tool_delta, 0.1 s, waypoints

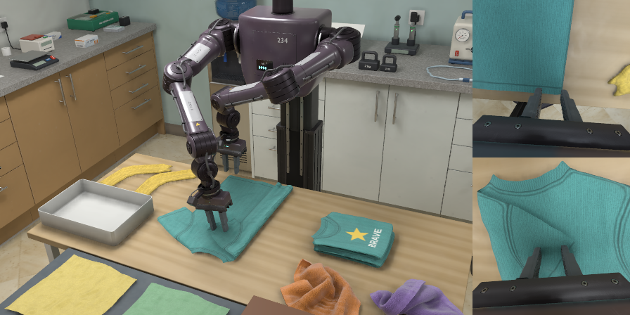R -104 963 1330, 15 99 -7, -88 17 45, 34. L -67 939 1653, 0 100 0, -89 0 46, 32. Base. Camera 985, -2 47 88, 100 5 0

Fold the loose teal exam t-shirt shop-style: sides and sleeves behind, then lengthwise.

R501504482 L500501502 B500499500
